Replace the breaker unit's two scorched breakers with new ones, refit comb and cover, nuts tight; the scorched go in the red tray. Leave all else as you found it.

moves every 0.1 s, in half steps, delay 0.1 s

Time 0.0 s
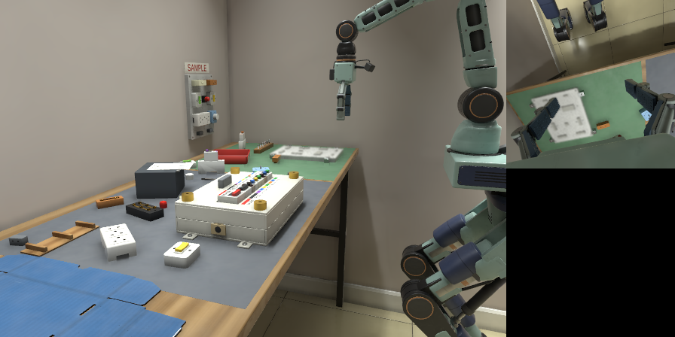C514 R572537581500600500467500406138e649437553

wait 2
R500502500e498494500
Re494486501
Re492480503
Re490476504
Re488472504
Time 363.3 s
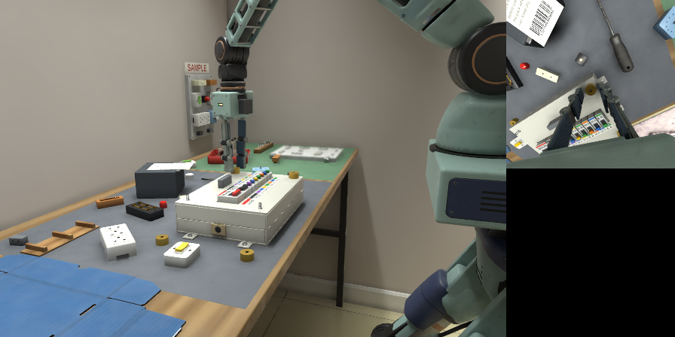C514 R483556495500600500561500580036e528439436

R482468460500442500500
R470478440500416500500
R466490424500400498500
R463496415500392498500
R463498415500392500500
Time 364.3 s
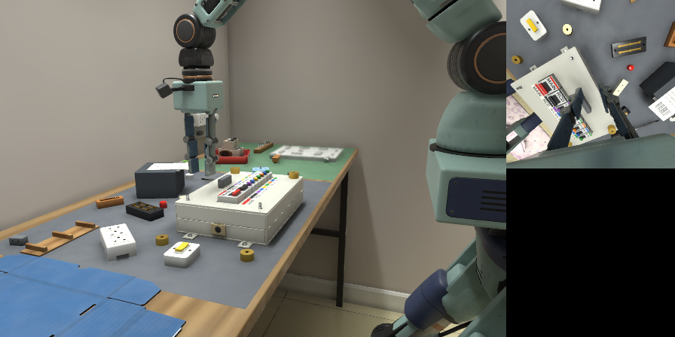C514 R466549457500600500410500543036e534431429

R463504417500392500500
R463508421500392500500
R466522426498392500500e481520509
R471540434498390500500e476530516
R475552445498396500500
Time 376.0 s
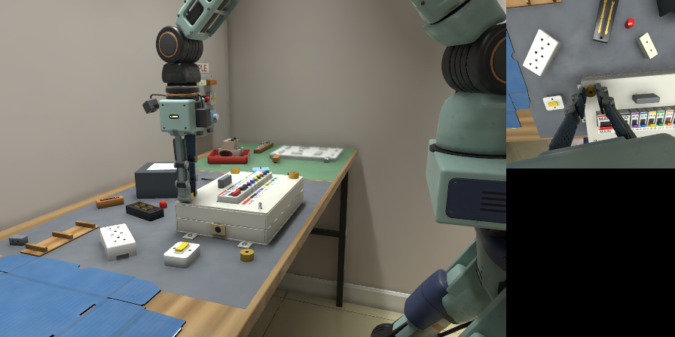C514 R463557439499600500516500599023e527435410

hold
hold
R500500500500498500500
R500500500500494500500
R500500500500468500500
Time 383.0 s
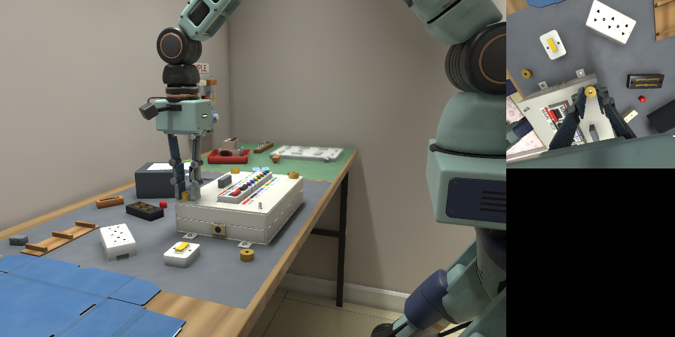C514 R462557440500600500408500538023e529434421

R500500498500616500500
R500500498500614500500
R500500500500594500500
R500500500500570500500
R500500500500538500500e497502496
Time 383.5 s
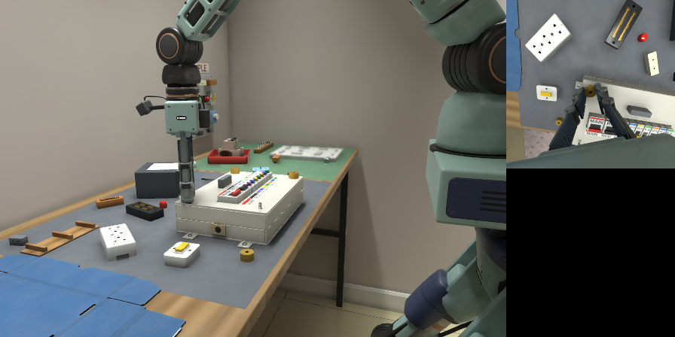C514 R463558439500600500496500600023e527435411

hold
hold
hold
R500500500500500500511
hold
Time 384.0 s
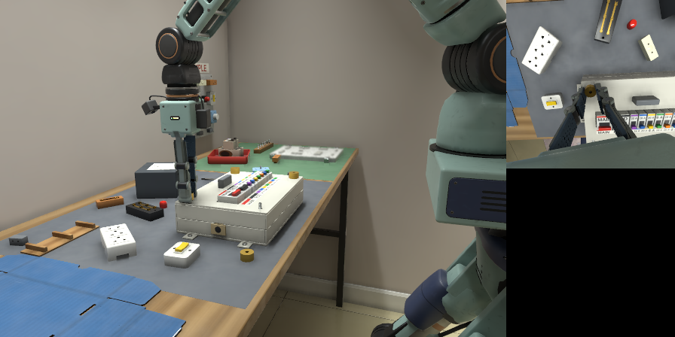C514 R463558439500600500513500599023e527435410

hold
hold
R500500500500482500500
R500500500500452500500
R500500500500422500500
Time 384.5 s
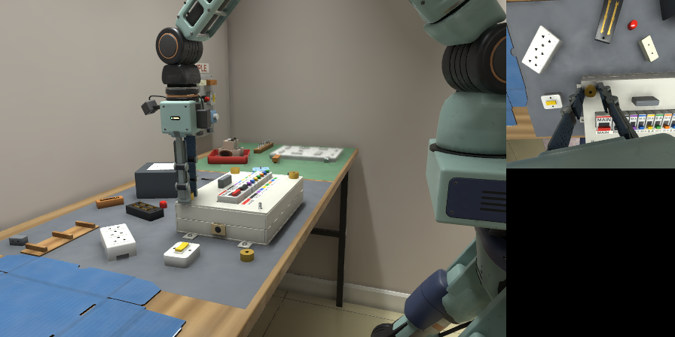C514 R463558439500600500508500600034e527435411

R500500502500402498500
R500500500500388498500
R500500500500382500500
R500500500498384500500
R500500500498384500500
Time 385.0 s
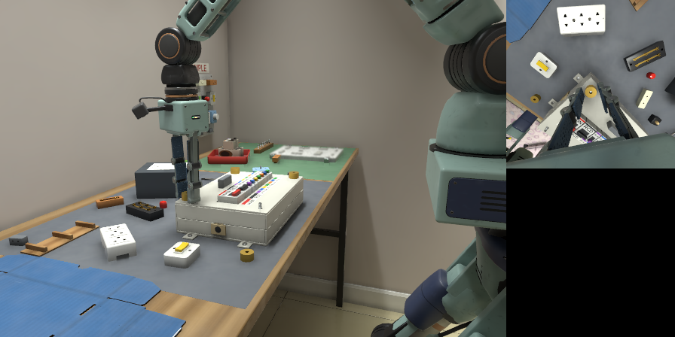C514 R463558439500600500425500566034e529434419

R500500500500382500500
R500500500500384500500
R500500500498384500500
R500500502498384500500
R500500500500386500500
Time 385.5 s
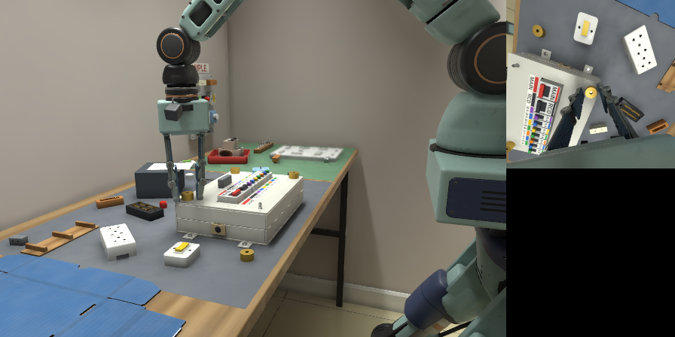C514 R463557440500600500407500463034e531434429

R500500498500384500500e508506541
R500502500500384500500
R500502502498386500500
R500500500498386500500
R500500500500384502500
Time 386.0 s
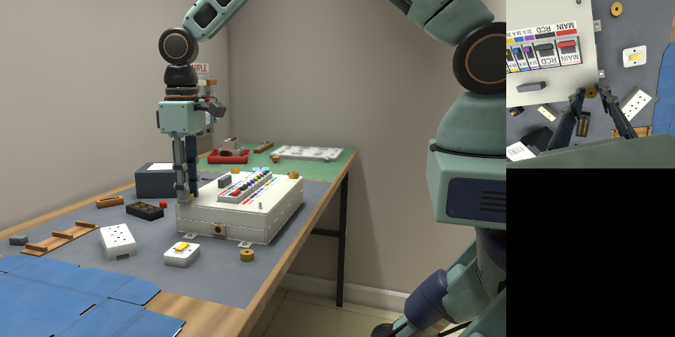C514 R463558440500600500490500401034e533435439

R500500500500386502500
R500500498500384500500
R500500500500384500500
R500500500498386500500
R502502500498384500500
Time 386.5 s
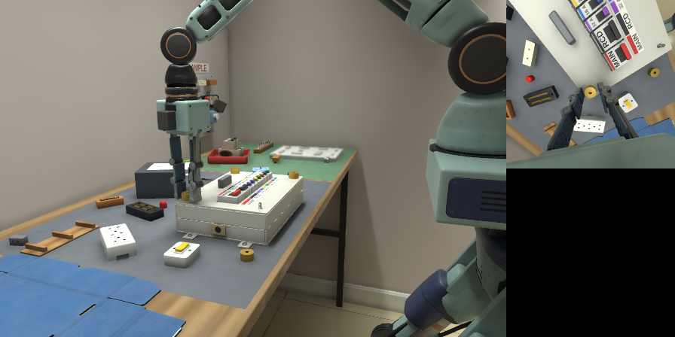C514 R462557440500600500584500445034e535438448

R500500500500384502500
R500500500500384502500e506524540
R500500500500382502500
R500502502500384500500
R500500498500384500500
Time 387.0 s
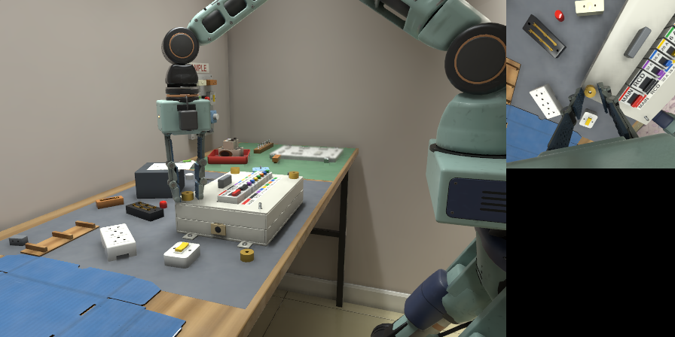C514 R463557441500600500587500550034e537444459

R500500498498384500500
R500500502498384502500
R500500502500398502500
R500500500500416502500e502526524
R500500500500446500478
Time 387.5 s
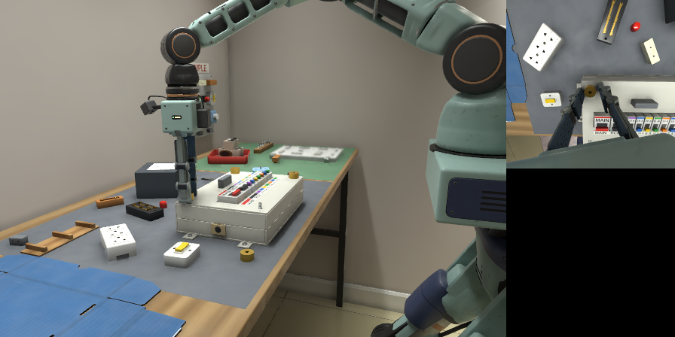C514 R463557441500600500508500600034e538451467

R500500500500476500500
hold
hold
hold
hold
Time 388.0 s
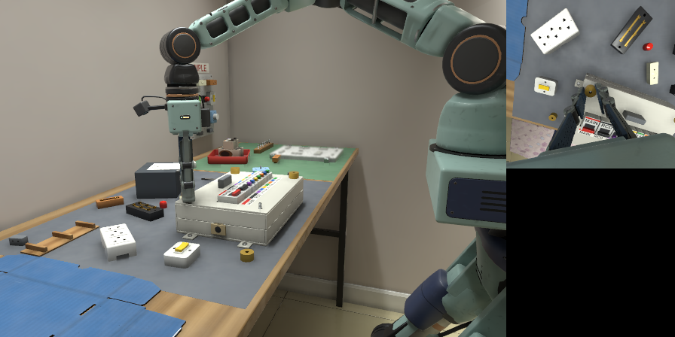C514 R463557441500600500474500597024e538453469

hold
hold
R500502500500518500500
R500502500500548500500
R500502500500578498500
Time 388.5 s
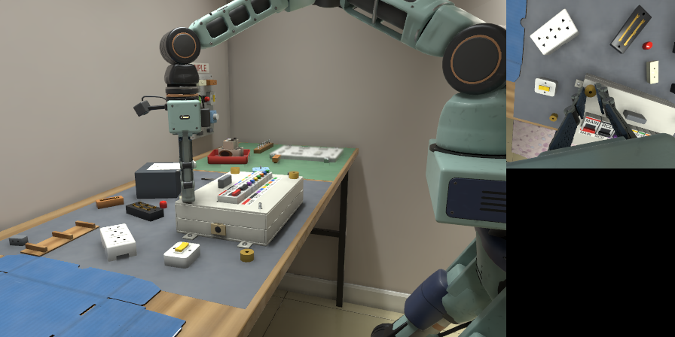C514 R463557441500600500476500597023e538453469

R500502500500600498500
R500502500500610498500
R500502500500616498500e496476472
R500502500500616498500
R500502500500614498500
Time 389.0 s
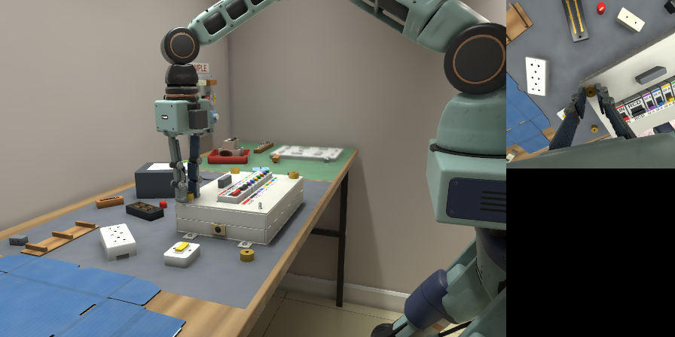C514 R463557441500600500566500575023e537446462

R502502500502616498500
R502502500502618498500
R502502502502616498500e493484467
R502502502499618496500
R502502502499616496500
